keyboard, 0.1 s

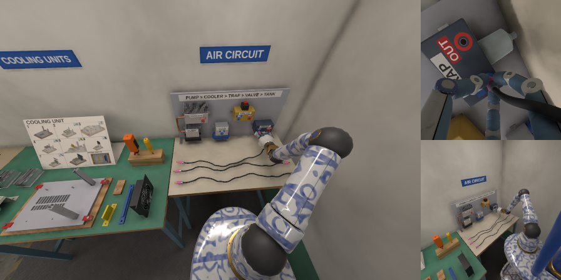R 332 644 678, -2 29 96, -85 50 -17, 9, tips 0 -10 145, 12 5 146, -10 11 145. Base. Camera 736, 0 72 69, 100 0 0

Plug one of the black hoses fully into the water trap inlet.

> w3 z9
